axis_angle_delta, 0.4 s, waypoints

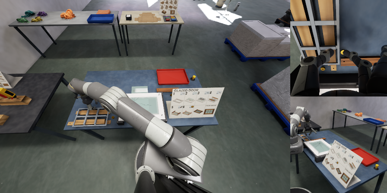R 329 701 892, 1 0 -100, 99 16 1, 28, tips 0 -27 176, 30 124 157, 0 25 178, -30 125 157. Base. Head 11 57. Camera 7 172 1679, 53 10 -84, 19 -98 0

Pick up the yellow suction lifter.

position: 0.2 -0.1 0.0; rotation: 0.31 0.95 -0.05 0.4; gripper: 2.8; thumb: 0.0 -0.1 0.0; index: 0.0 0.0 0.0; middle: 0.0 0.0 0.0; ring: 0.0 0.0 0.0
base: 10.1 -0.7 -8.7
head: -0.1 0.0
